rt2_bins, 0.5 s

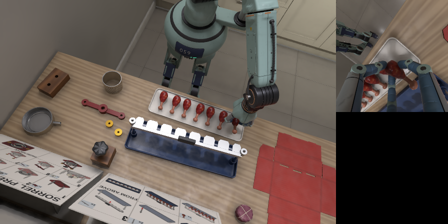R 418 265 64, -15 0 -99, 98 11 -15, 28, tips 0 -21 145, 20 12 145, -19 11 145. Base. Camera 908 41 910, -46 -5 -89, -27 96 9

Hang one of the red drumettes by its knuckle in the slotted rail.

0 146 124 131 165 70 130 231 128 128 128 128 128 128 129 129 129 128 128 128
